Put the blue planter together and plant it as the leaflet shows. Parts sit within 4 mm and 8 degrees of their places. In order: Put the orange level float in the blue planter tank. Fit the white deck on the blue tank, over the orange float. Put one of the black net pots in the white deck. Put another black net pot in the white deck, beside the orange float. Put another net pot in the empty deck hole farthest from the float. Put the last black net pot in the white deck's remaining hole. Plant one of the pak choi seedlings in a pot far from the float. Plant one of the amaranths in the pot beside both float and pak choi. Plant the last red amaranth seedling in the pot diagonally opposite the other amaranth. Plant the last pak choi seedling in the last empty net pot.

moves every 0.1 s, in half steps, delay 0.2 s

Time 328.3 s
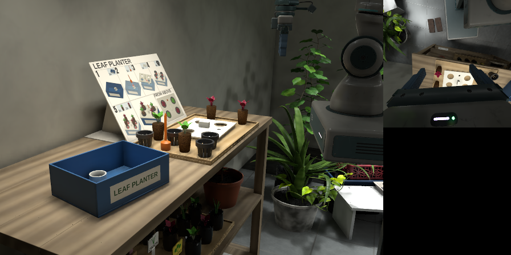C516 R579527581500600500481500402110e627427519

hold
B500500505
B500500519
B500500538
R498500499 B500500554
B500500562
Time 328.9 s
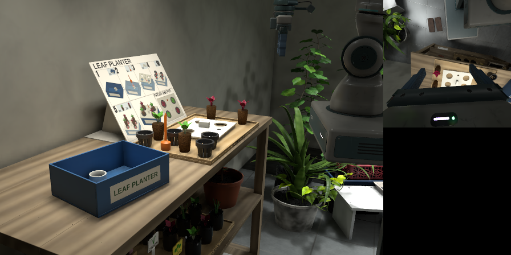C516 R576527578499600500486500401110e626427519

B500500564
B500500561
B500500552
B500500537
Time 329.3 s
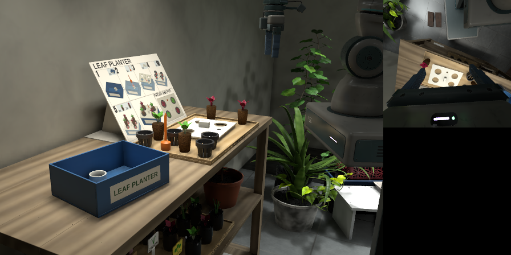C516 R566527567499600500503500400110e626427517

B500500518
R502500501 B502500500
B506500484
B511500469
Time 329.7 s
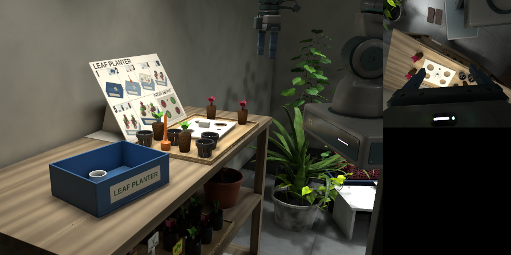C516 R561527559499600500513500401110e625427516

R499500502 B516499455
B521499445
R499500502 B524499437
B526498432
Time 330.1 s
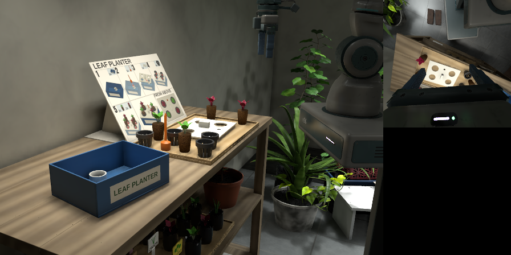C516 R561527567499600500502500400110e621427516

B528498426
B529498426
B528498430
B525498435
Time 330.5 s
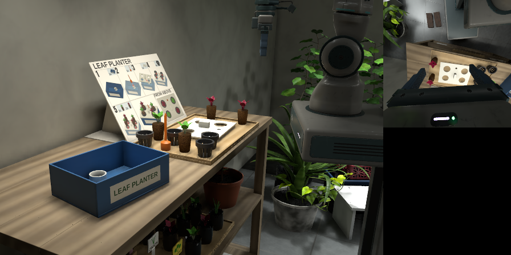C516 R562527581499600500481500402110e611427519

B522498443
B518499453
B514499466
B508499480
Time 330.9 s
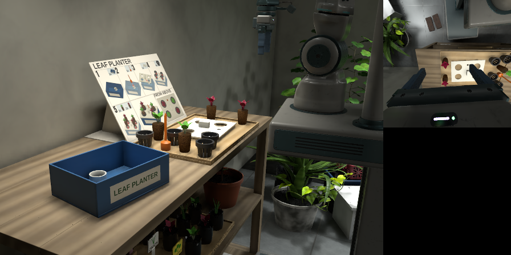C516 R566527594500600500463500407110e601427524

B503499492
R501500498
hold
hold
